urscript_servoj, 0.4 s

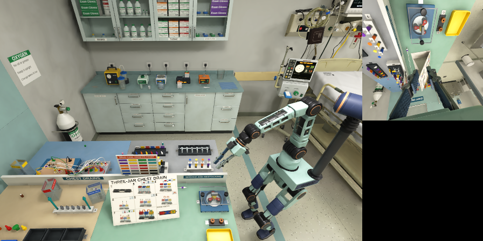R joints -1 4 -1 110 1 26 -1, 605 -4 1206, 64 0 -77, 0 100 0, 28. Torso joints 400. Base. Camera 1014 629 2056, -22 -78 -59, -96 27 0
servoj([-0.0131, 0.0748, -0.0241, 1.9134, 0.0158, 0.4549, -0.0242])
rq_move(204)
set_torso([0.400])
set_base([0.000, 0.000, 0.0000])

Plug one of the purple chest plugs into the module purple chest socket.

servoj([-0.0140, 0.0723, -0.0246, 1.9159, 0.0121, 0.4534, -0.0205])
set_base([0.058, 0.018, -0.1314])
